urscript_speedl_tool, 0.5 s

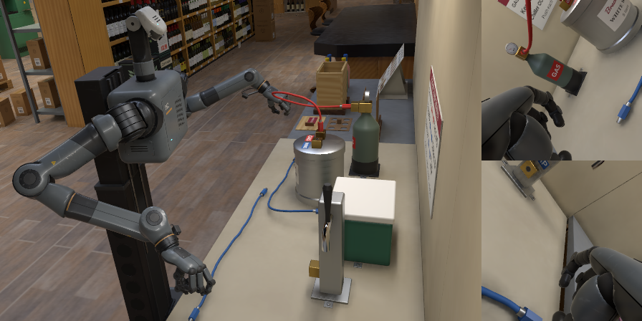R -195 801 899, -1 93 -36, 87 -17 -46, 18, tips 17 22 108, 26 71 109, 6 44 75, -13 40 67. L 133 679 1907, 32 93 17, -74 13 66, 18, tips 17 -22 108, 26 -70 109, 6 -44 75, -13 -40 66. Base. Camera 872, -4 42 90, 100 9 0

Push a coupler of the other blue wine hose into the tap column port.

speedl(in_tool([0.003, -0.008, 0.036, 0.01, 0.01, 0.02]), a=5) # right
rq_move(207) # right
set_thumb([0.000, 0.000, 0.000]) # right
set_index([0.000, 0.000, 0.000]) # right
set_middle([0.000, 0.000, 0.000]) # right
set_ring([0.000, 0.000, 0.000]) # right
speedl(in_tool([0.000, 0.000, 0.000, 0.00, 0.00, 0.00]), a=5) # left
rq_move(206) # left
set_thumb([0.000, 0.000, 0.000]) # left
set_index([0.000, 0.000, 0.000]) # left
set_middle([0.000, 0.000, 0.000]) # left
set_ring([0.000, 0.000, 0.000]) # left
set_base([0.000, 0.000, 0.000])
